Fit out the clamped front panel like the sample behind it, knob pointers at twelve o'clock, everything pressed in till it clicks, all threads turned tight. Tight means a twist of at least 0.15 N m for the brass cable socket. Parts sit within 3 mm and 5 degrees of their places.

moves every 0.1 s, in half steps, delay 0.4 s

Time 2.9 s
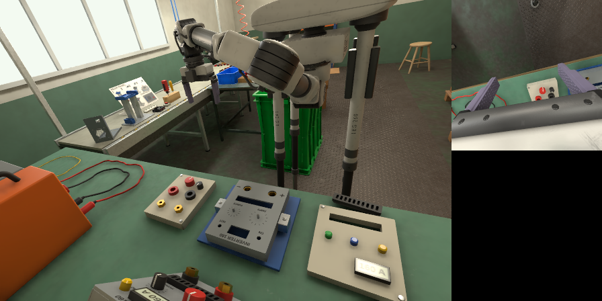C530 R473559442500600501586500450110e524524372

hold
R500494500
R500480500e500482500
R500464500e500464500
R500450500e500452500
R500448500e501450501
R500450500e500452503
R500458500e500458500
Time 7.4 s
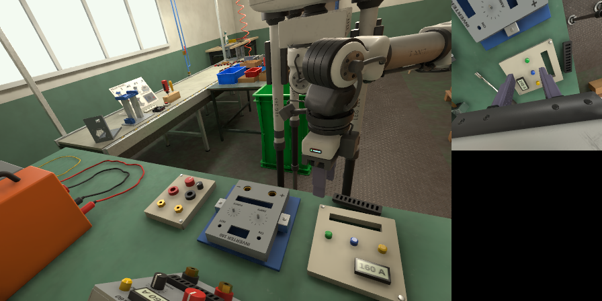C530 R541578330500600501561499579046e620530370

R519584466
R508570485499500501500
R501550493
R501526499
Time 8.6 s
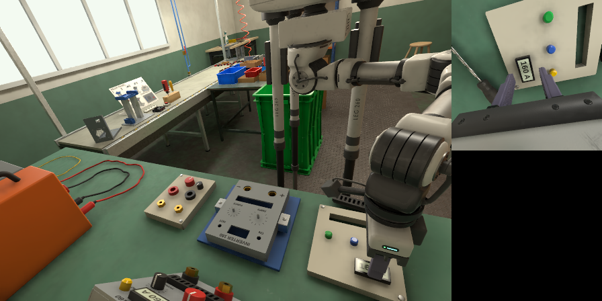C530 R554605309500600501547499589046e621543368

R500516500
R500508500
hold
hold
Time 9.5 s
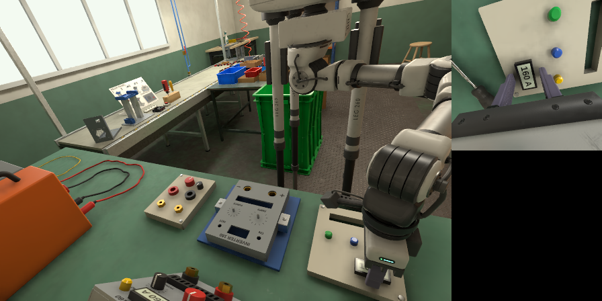C530 R554612308499600500546500589046e621547368

hold
hold
hold
R500482500
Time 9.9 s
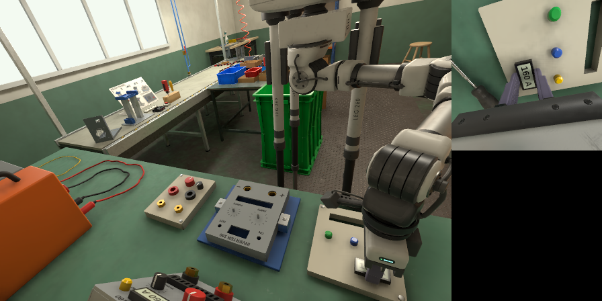C530 R554612308499600500546500589029e621547368

R497462500
R488434505500498500500
R474422511500492500500
R452430521500466500500
R436452529500440500500
R436474529501422499500
R446488524500416500500
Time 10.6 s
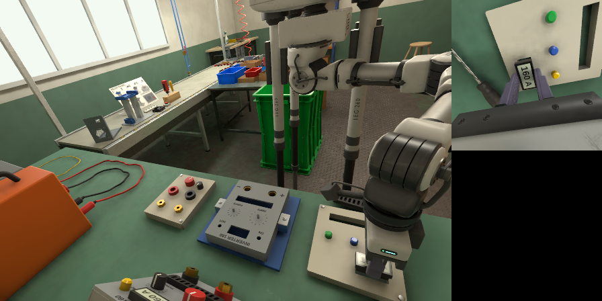C530 R553605308499600500546500589029e621543368

R452498521500414500500
R454500521500414500500
R453500520501414501500
R454500521500414500500
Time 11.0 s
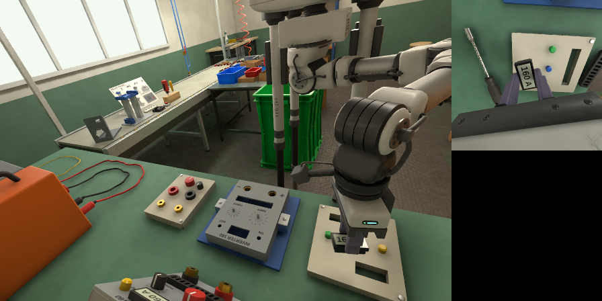C530 R542594313500600500513500599029e615536365

R454500521500414500500
R454500521500414500500e472488489
R454500521499414501500e471492487
R456500519500414500500
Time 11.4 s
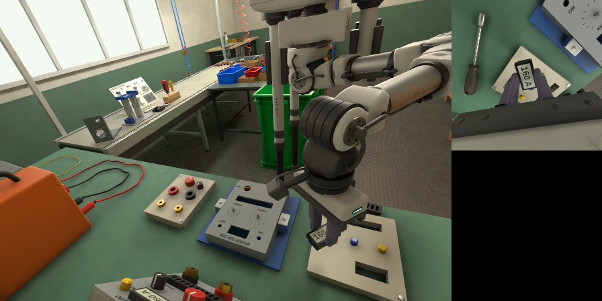C530 R532594318500600501449499586029e608532362

R453500520500414500500
R453500520500414500500
R454500521500414500500
R456500519500414500500
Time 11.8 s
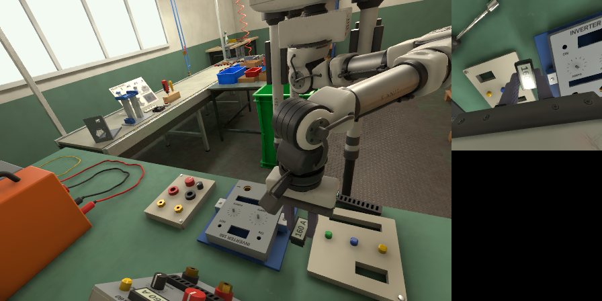C530 R524594322500600501413499549029e604530361

R456500519500412500500
R454500521500412500500
R450500523500414500500
R446504524500418500500
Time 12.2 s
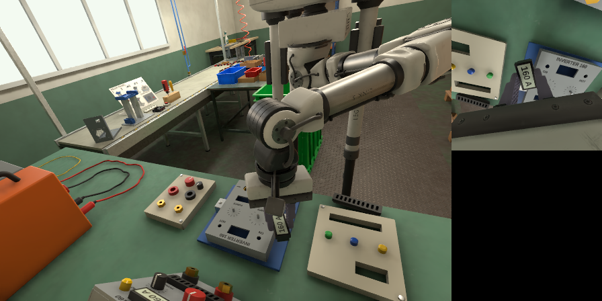C530 R514594326500600501400500492029e597527358

R438512528500428500500
R435520528499444499500
R452528521500468500500
R475530510
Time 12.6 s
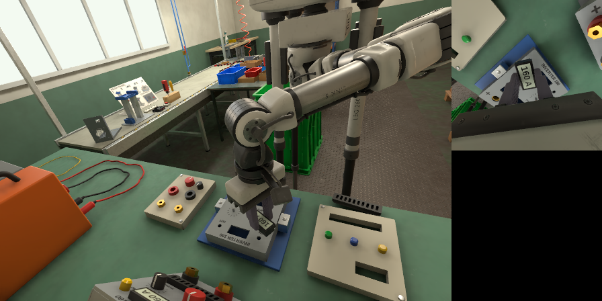C530 R505594330500600501423500437029e589522357

R495522503
R499508501
hold
hold
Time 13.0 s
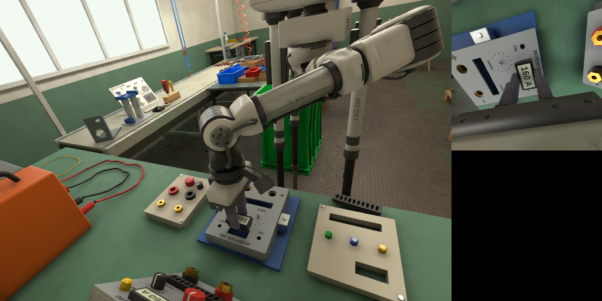C530 R493598335500600501454501411029e578522355

hold
R500502497
R500504497
R499508499
R499510499
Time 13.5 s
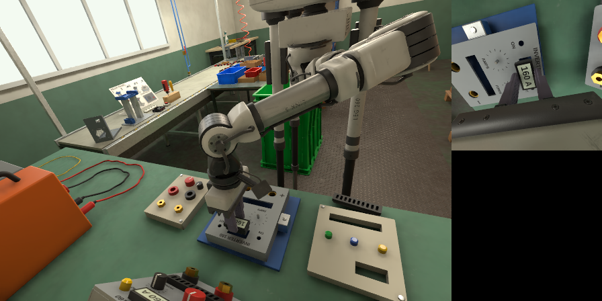C530 R492600335500600501454501411029e578522355

R500512500
R500512500
R500510500
R500504500
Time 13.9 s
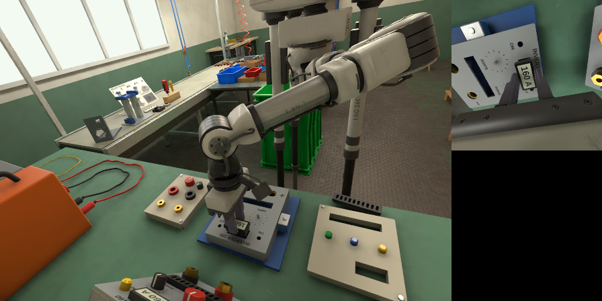C530 R492601335500600501454501411029e578523355

hold
hold
R500508500
R500516500
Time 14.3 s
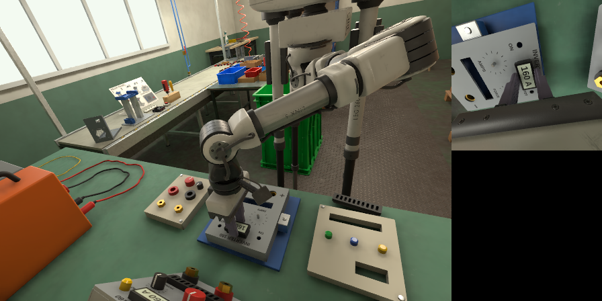C530 R492603335500600501454501411029e577524354

R500522500
R500518500
R500520500
R500524500
hold
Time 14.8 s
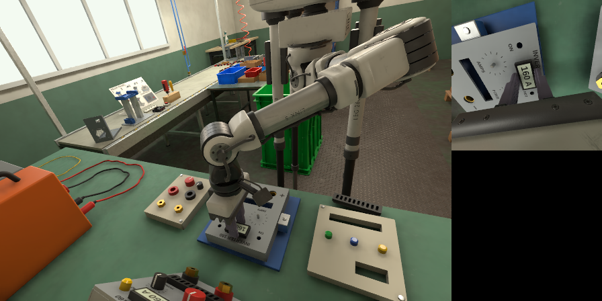C530 R492605335500600501454501411029e577525354

hold
hold
R501530501
R501534501
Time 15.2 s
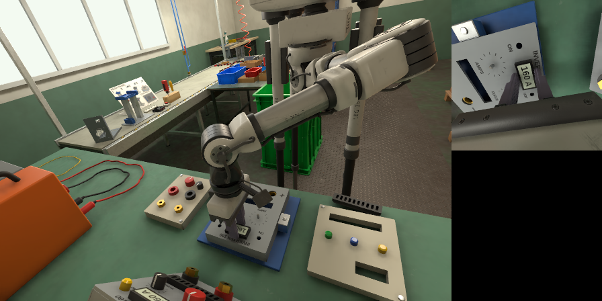C530 R492605335500600500453500411029e577525354

R500536500501500499500
R500534500
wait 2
R500522500
R500512500
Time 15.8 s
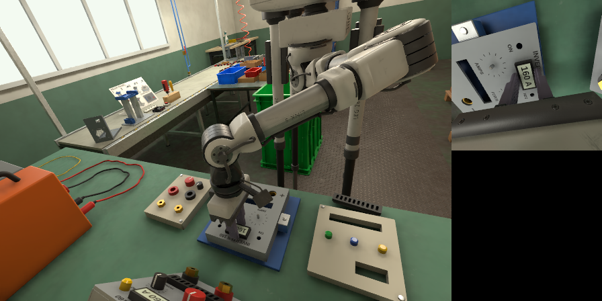C530 R492606335500600500454500411029e577525354

R500504500
R500498500
R500496500
hold
hold
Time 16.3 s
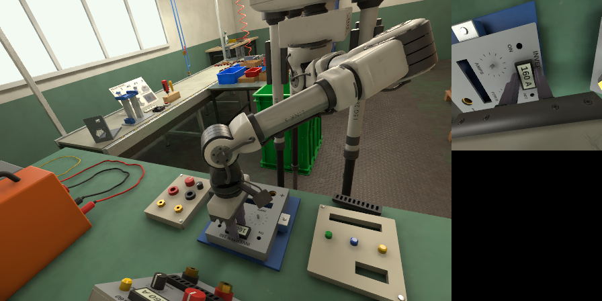C530 R492606335500600500454500411029e577525354

R500496500501500499511
hold
hold
hold
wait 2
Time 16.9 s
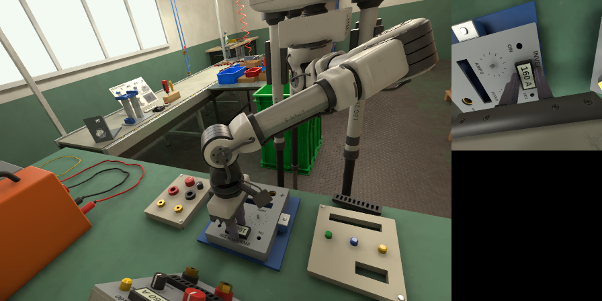C530 R492606335500600500454500411029e577525354

hold
hold
R501484501
R508468500500500500491
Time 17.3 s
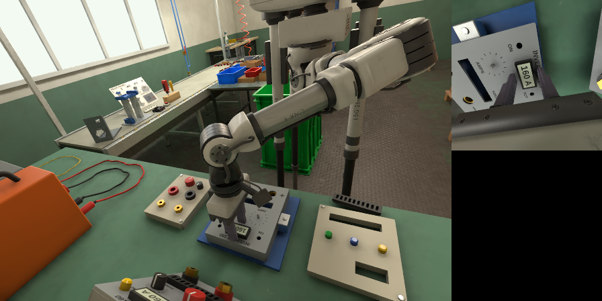C530 R492605335500600501454501411040e577525354

R537462495
R569468492e565484518
R593480489
R604490488
R608498490500500500500e601518528
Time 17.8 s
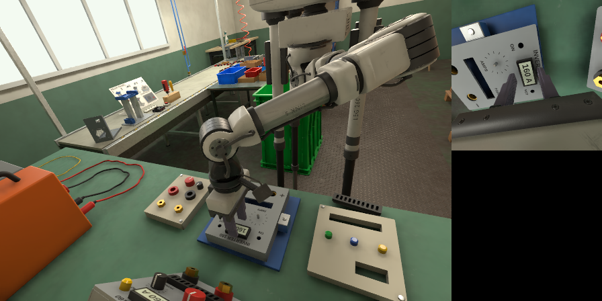C530 R493601335500600501454501411040e577523355

R610500488e605530532
R610502488
R605504487
R594512490500500500500
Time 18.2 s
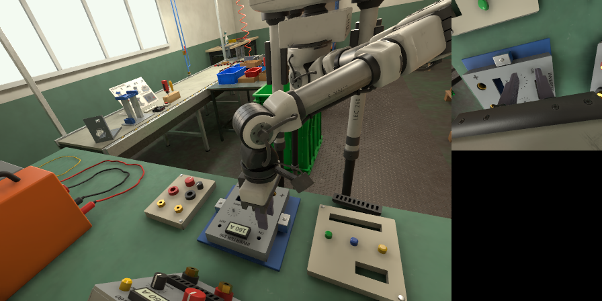C530 R512597333500600500454500411031e593520359

R580520491
R552526496
R527528497
R507520498
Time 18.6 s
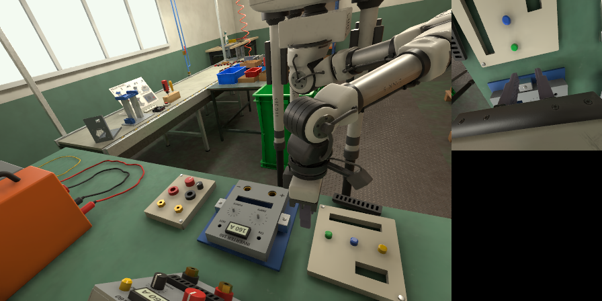C530 R533598331500600500454500411031e612524367

R501508499
hold
hold
R500512500
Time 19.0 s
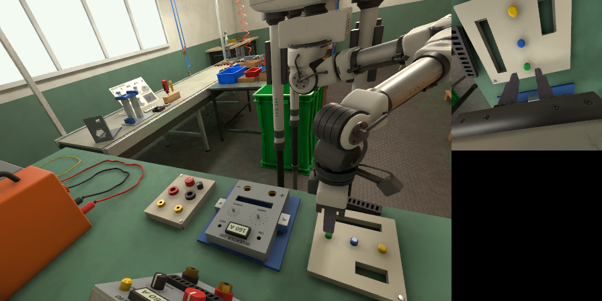C530 R543603330499600500453500411031e620526372

R500524500
R499534501
R497534500
R499530499
R501522499
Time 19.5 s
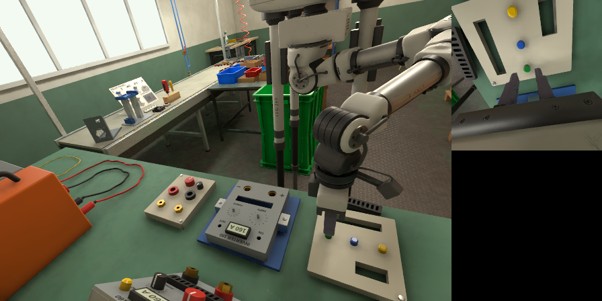C530 R543605330499600500454500411031e620527371

hold
R500504500
hold
R500500500500500500469
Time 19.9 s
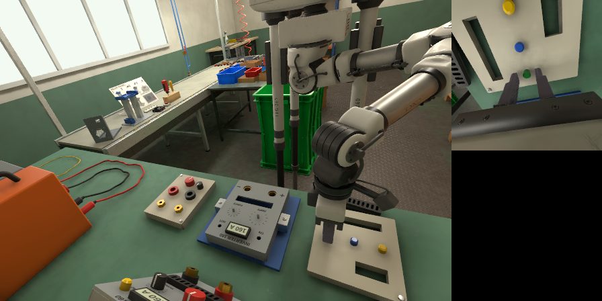C530 R543611330499600500454500411031e620529370

R500500500
hold
hold
hold
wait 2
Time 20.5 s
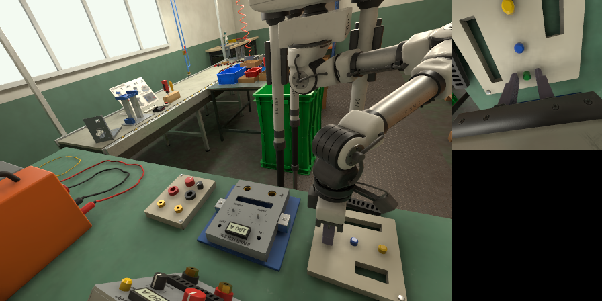C530 R543612329499600500454500411027e620530370

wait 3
R500480500
R497456500
R482430500
R460418499
R426430499e447476472
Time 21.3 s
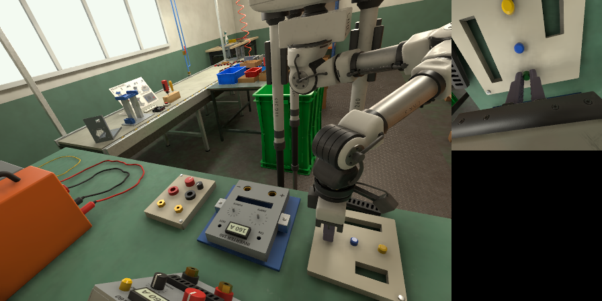C530 R543612330499600500454500411013e620530370

R401454500501500499500
R384482501
R381498498
R391510499
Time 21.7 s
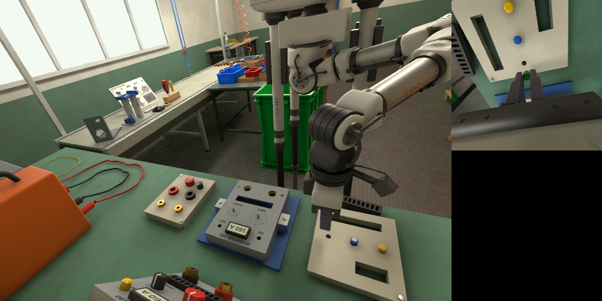C530 R539600329499600500454500411013e617524370

R406520500
R438530501
R466532499
R490522499
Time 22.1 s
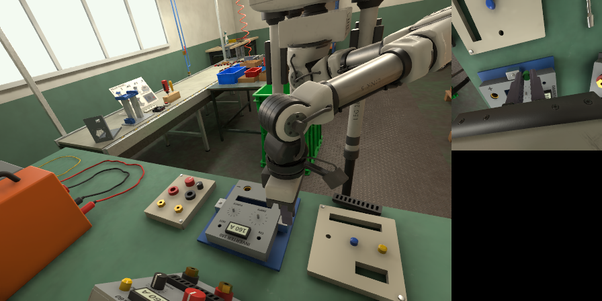C530 R515594329500600501454501411013e595523359

hold
hold
hold
R500504500
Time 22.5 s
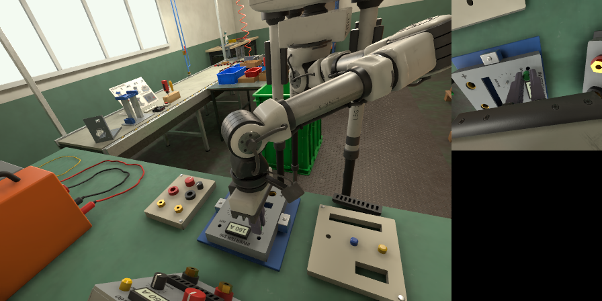C530 R504600329500600501454501411013e587526356

R500510500
R500512500
R500512500
R500514500
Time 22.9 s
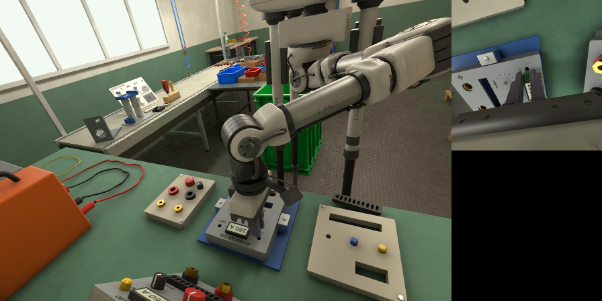C530 R504600329500600501454501411013e588526356

R500514500
hold
R500502500
R500500500
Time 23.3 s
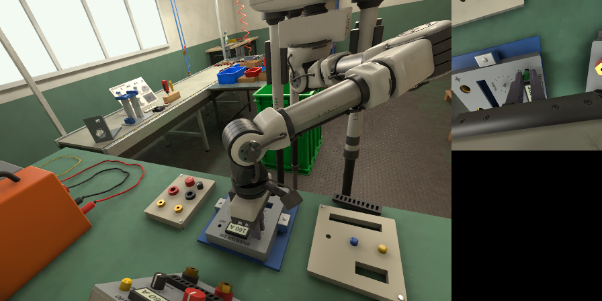C530 R504603329500600501454501411013e588527355

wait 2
R500506500
R500512500
R500518500
R500516500
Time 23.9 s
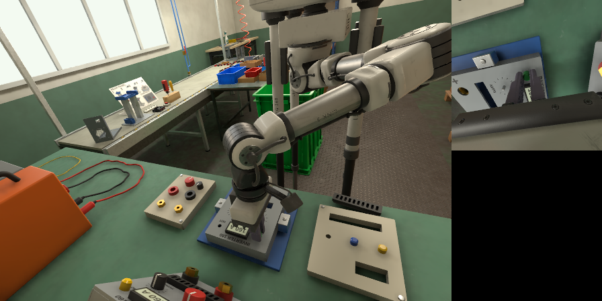C530 R504604329500600501454501411013e587528355

R500520500
R500524500
R500524500
hold
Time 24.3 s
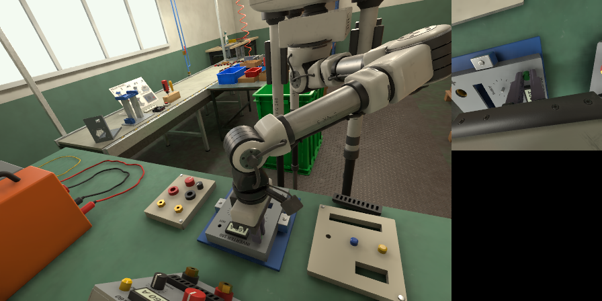C530 R504606329500600500454500411013e587529355

hold
R500514500
R500506500
R500500500
R500496500
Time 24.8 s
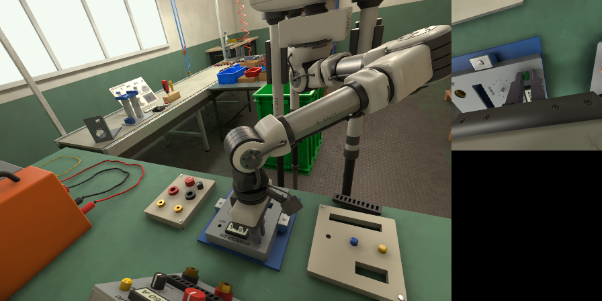C530 R504606329500600500454500411013e587529355

hold
hold
hold
R500494500500500500512
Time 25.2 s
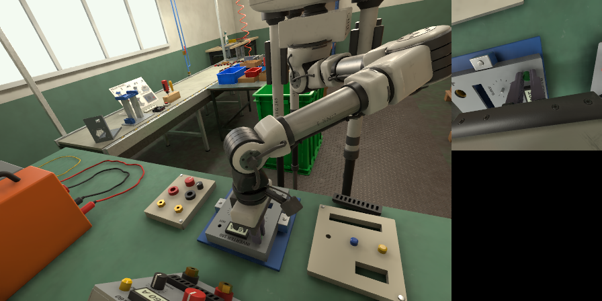C530 R504606329500600501454501411013e587529355

hold
hold
hold
hold
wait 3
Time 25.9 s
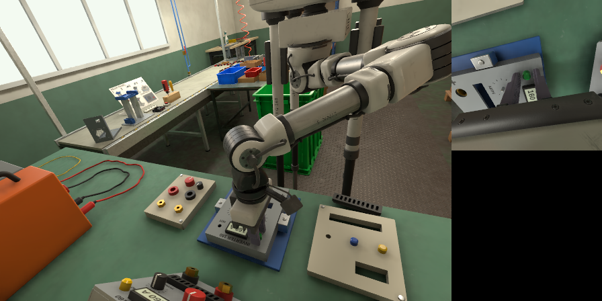C530 R504605329500600501454500411025e587529355

R501484501
R508468500
R536460492
R569468486500500500506
R594480482500502500500
R602490481500504500500e583500534
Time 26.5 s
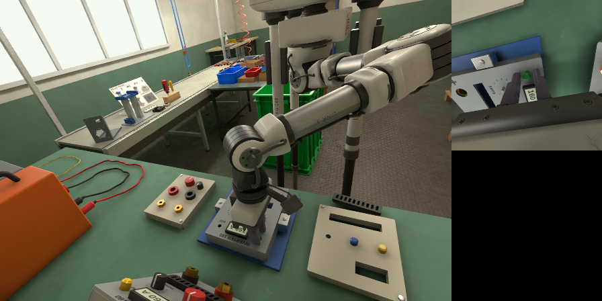C530 R504604329500600501454501411025e588527356

R608496481500506500500
R608500481500506500500
R609500480500506500500
R609500480501506499500
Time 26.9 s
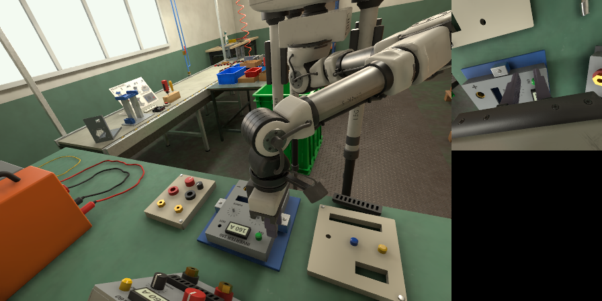C530 R515598327500600500453500412028e597524359

R608502478501506499500
R605504478500506500500
R594512482500504500500
R580520486
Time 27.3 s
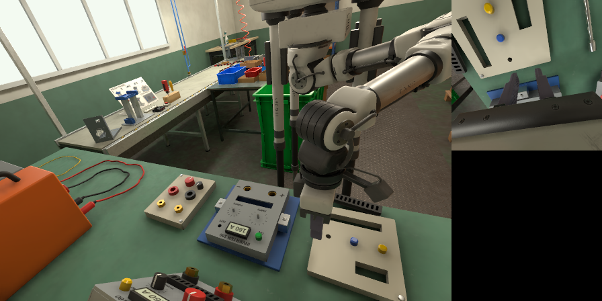C530 R537598323499600500450500414031e614525367

R551528491
R525530496
R507520498
hold
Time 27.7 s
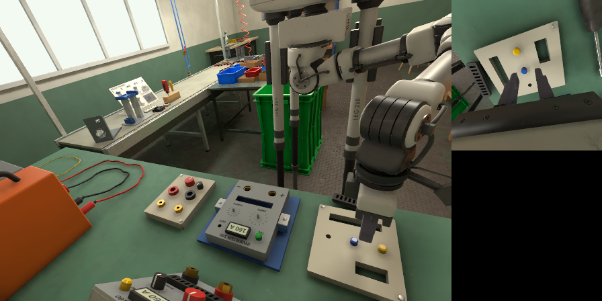C530 R558598319499600500446500416031e626526376

hold
hold
R500512500
R500524500
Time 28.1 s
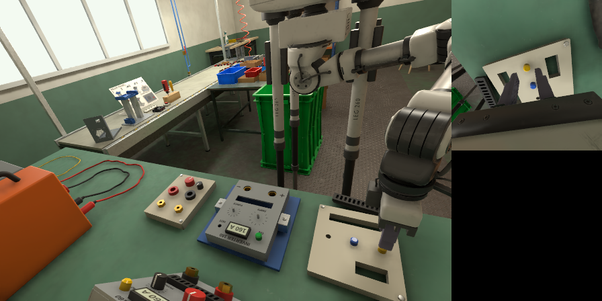C530 R565604318500600500446500416031e629529378

R500532500
R500532500
R500528500
R500520500
R500510500
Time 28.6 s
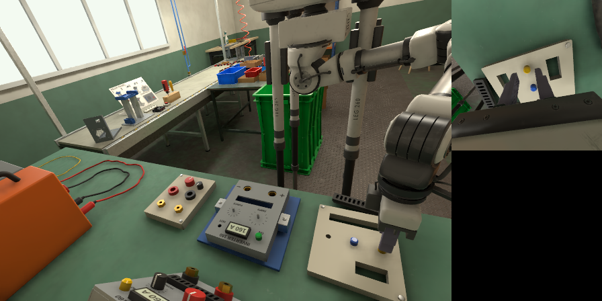C530 R565606318500600500446500416031e629530378

R500504500e503510500
hold
R500500500500502500469
hold
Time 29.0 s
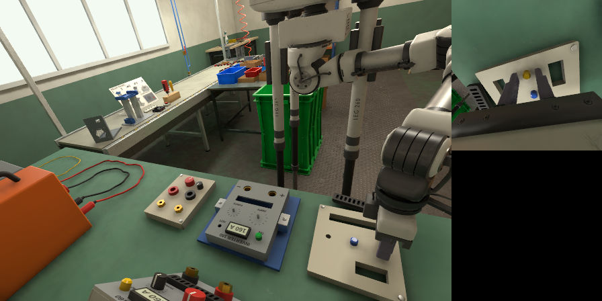C530 R565612318500600500446500416031e629532377

R500500500500500500500
hold
hold
hold
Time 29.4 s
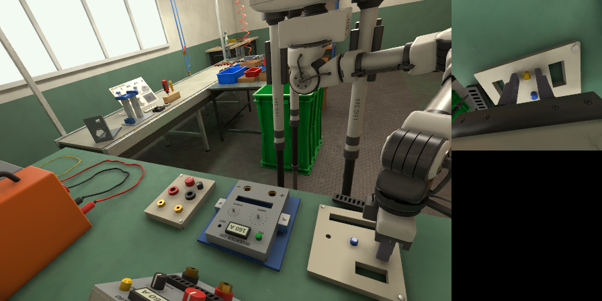C530 R565612318500600500446500416031e629534377

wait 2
R500480500
R497458500
R483430504
R462420512
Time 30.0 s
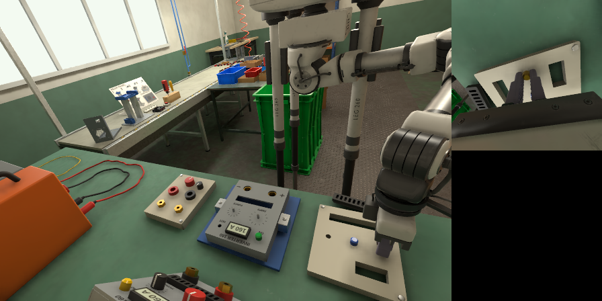C530 R565612318500600500446500416014e629534377

R430430521
R405454528
R388478532
R384492531
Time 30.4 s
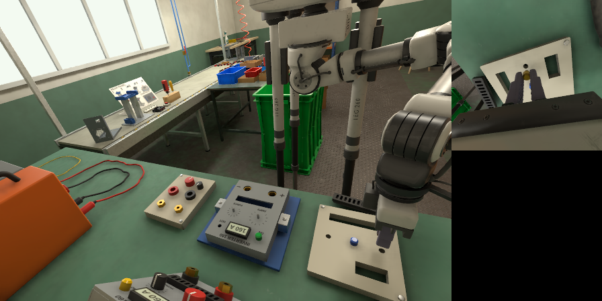C530 R563602318500600500446500416014e629530378

R383500532
R383502532
R384500533
R383500532e418502459
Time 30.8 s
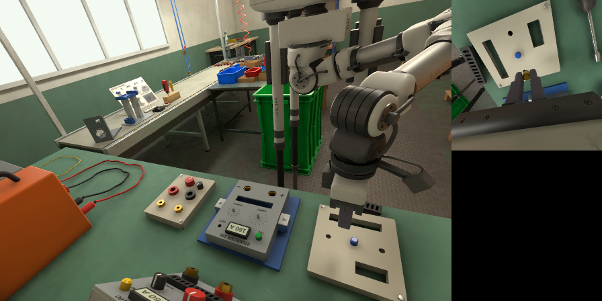C530 R541594325500600500446500416014e617522370

R383500532e416506462
R384500531
R386500532
R386502532
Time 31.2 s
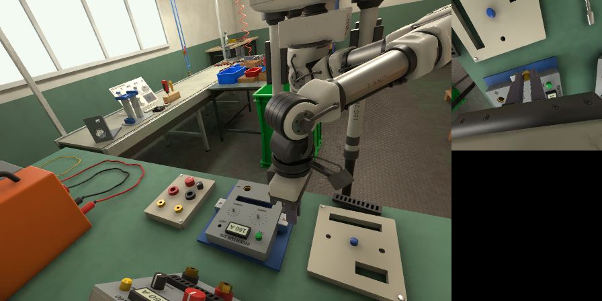C530 R521594330500600501446501416014e605522364

R395510530
R411520525
R440528516
R468532509
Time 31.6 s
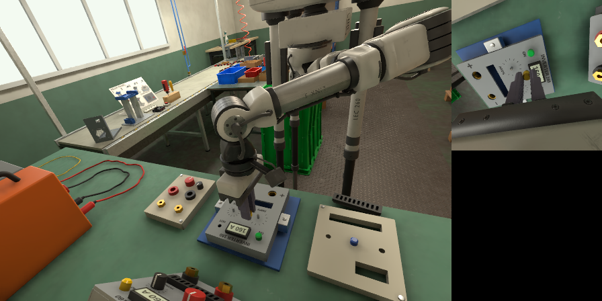C530 R494594337500600501446501416014e581522355

R489522503
R497508500
hold
hold
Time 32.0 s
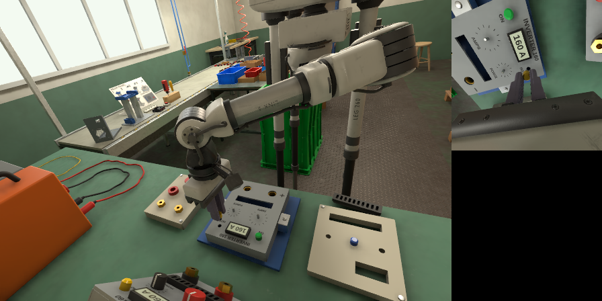C530 R481599341500600501446501416014e568525353

R500506500
R500512500
R500514500
R500512500
R500514500
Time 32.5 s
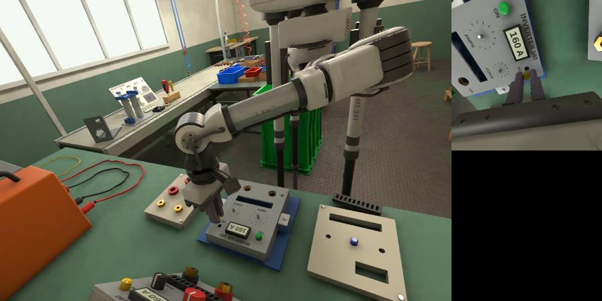C530 R481600341500600501446501416014e568526353

R500514500
hold
R500502500
hold
